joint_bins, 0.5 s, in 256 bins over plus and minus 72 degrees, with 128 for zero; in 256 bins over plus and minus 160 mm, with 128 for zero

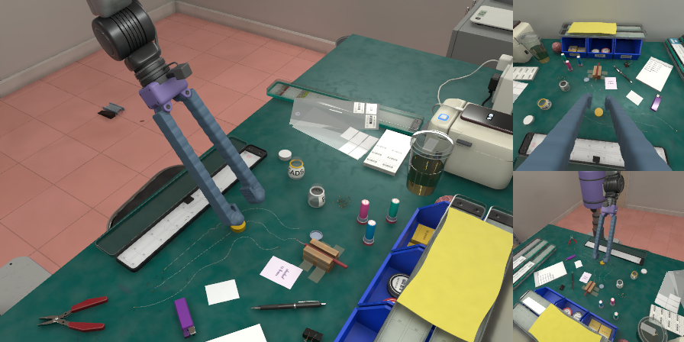R joints 52 59 106 -130 24 -12, 465 -753 80, 5 -57 -82, -100 2 -8, 46. Torso joints 305. Camera -65 -1194 767, 60 46 -65, 58 -81 -3

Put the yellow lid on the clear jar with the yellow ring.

128 131 128 121 128 122 62 128
